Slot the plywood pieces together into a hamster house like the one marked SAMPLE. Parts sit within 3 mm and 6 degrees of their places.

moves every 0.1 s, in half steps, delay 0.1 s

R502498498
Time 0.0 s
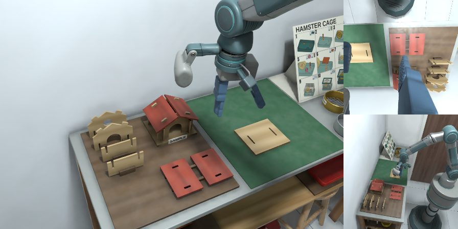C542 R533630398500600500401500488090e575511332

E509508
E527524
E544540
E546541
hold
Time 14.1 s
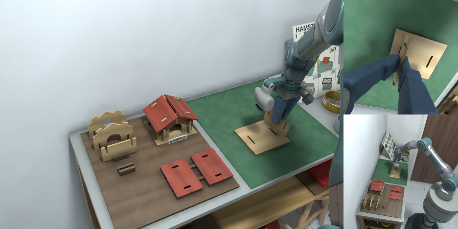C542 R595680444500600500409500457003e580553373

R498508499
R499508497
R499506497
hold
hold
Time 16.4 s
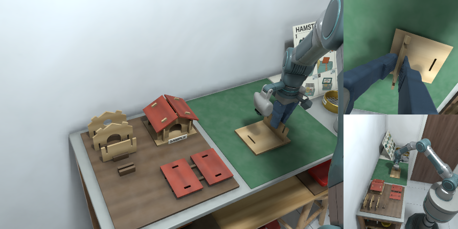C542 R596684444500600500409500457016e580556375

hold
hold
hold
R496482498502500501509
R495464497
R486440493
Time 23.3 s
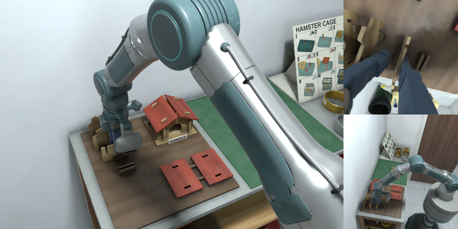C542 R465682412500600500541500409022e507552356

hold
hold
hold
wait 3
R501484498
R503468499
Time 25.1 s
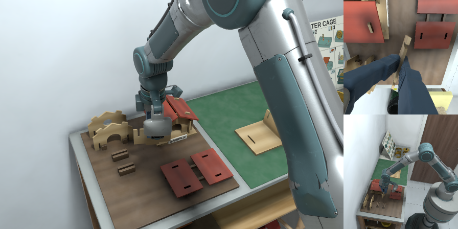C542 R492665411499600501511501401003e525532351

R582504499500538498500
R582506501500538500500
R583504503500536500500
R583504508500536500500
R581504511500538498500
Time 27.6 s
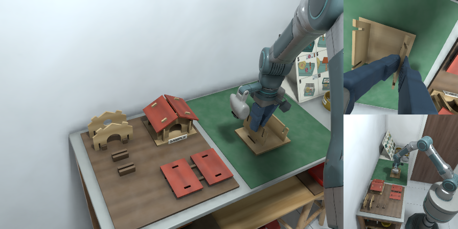C542 R574678434500600500409500458003e568544369

hold
R497498496
R495498496
hold
R498496499
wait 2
R499506497502500501500
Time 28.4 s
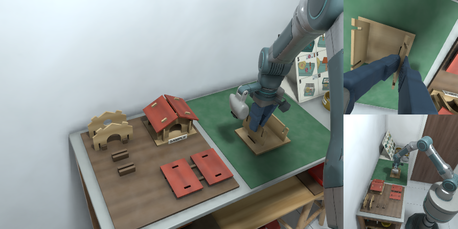C542 R574678434500600500409500458003e568544369

R499516497
R499516497
R499510497
R499504497
R499502497
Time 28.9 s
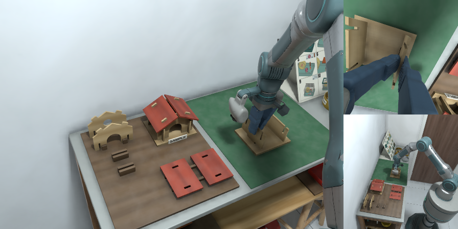C542 R574682434500600501409500458003e568546370

R501500498
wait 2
R501500498
R503500499
hold
R503500499
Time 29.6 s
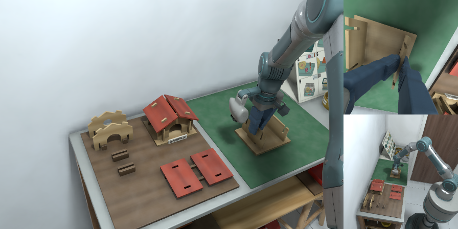C542 R574682434499600500409500458003e569546371

hold
R501500498
R499502497
R498506499
R496506498
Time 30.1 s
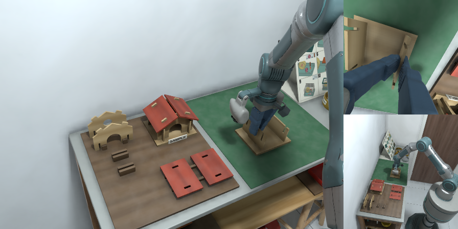C542 R575683434500600501409500458003e569547371

R497504496
R499500497
hold
hold
R499498497502500501510
R499498497502500501508
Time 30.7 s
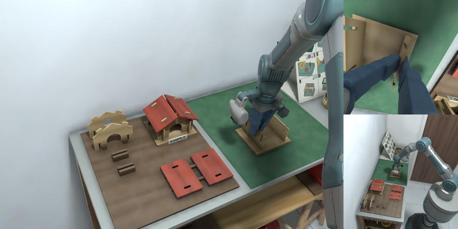C542 R575684434500600501409500457003e569547371

hold
R499496497
hold
hold
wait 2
R497484496500500500509
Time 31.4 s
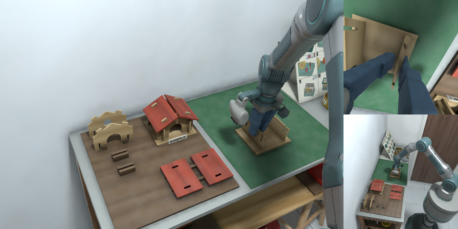C542 R575684434499600501409500458014e569547371

R495468497
R486442496
R477424493500496500500
R451420490500490500500
R429430490498482499500
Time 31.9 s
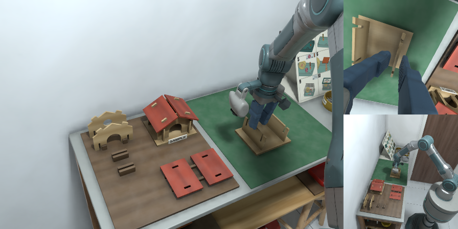C542 R572673434499600501410500457023e567540366

R415448490498472499500
R415462488500466500500
R417474489500462500500
R420480490500462500500
R420486491499462502500
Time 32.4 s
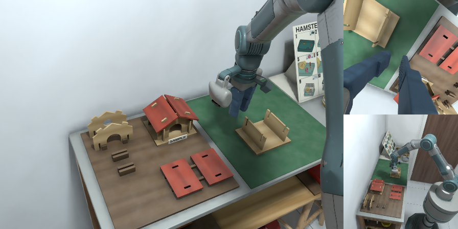C542 R549660431500600501427501432023e553532359

R419488493499464501500
R420490493500464500500
R420492490500462500500
R420494490501462502500
R420494492501464502500
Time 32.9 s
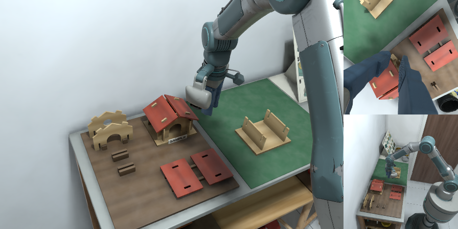C542 R528658429500600501455501411023e543532358

R419496491500464500500
R420498492500464500500
R420498491501462502500
R422498492500462502500
R422496492500464500500
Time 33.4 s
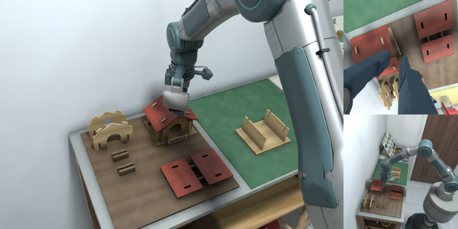C542 R506658428500600501488501401023e532535357

R421498491500464500500
R422500492500462502500
R420500492500462502500
R418500492500464502500
R414502491500466500500
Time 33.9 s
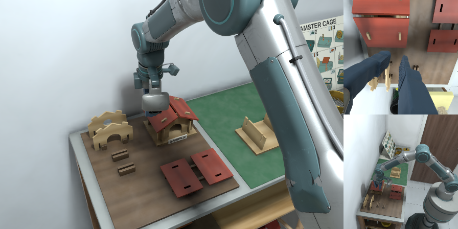C542 R486658426500600501519501402023e523539356

R414504489500472500500
R417506491501478503500
R430508492501488503500
R448510495
R469512495500498500500
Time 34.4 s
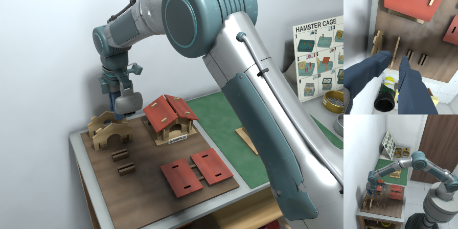C542 R462660424500600501541500409023e509549356

R486512496
hold
R503500499
hold
hold
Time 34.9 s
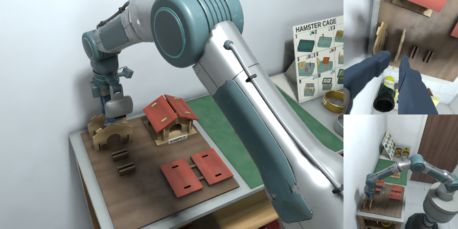C542 R459662424500600500542500409023e508551357

hold
hold
R504496497
R505496498
hold
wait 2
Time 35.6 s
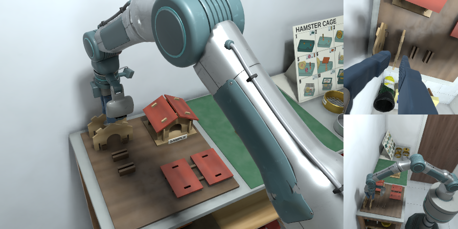C542 R459662424500600500542500409023e508551357

R503508499
R502522501
R502536501
R501542503
R502538501
R502528501
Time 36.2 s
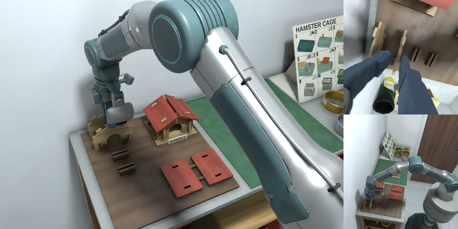C542 R459671425500600500542500409023e506557359

R502518501
R500510500
R500502500
hold
hold
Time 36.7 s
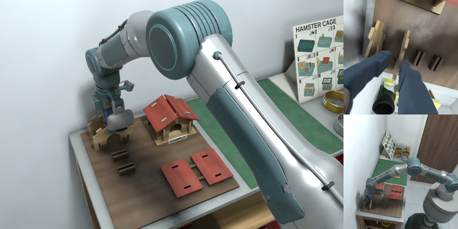C542 R459675426500600500542500409023e506559360

R504496497502500501477
hold
hold
hold
hold
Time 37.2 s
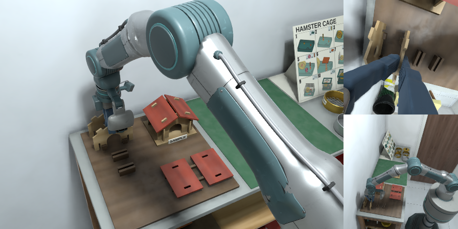C542 R459675425500600501542501409004e506559360

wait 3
R503482499
R503464499
R505434498
R513412500
R533400500
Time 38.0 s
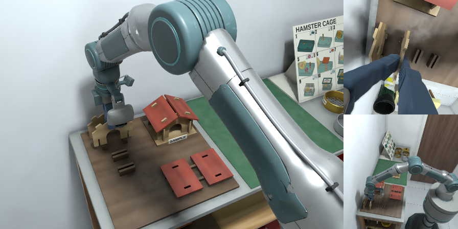C542 R459666426500600501542501409004e508551357

R555404499
R579420501
R597438501498500499500
R606458501
R610470501
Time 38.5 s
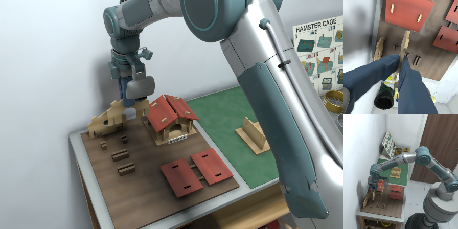C542 R478645426499600501542502409004e522535352

R612482502
R614490502
R616496501
R616500501
R616506501
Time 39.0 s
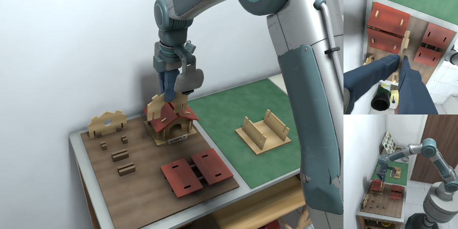C542 R505642427499600501542501409004e535528351

R614508502
R615510501498500499500
R615510501
R615510501
R612510502
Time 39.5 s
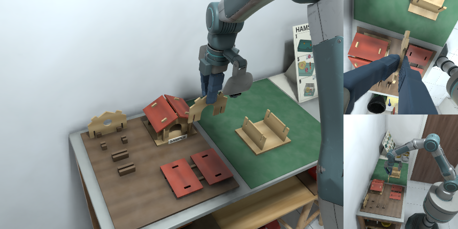C542 R538646428499600500542500409004e552525352

R612510502501498498500
R612512502
R613514500
R610516502
R604518501
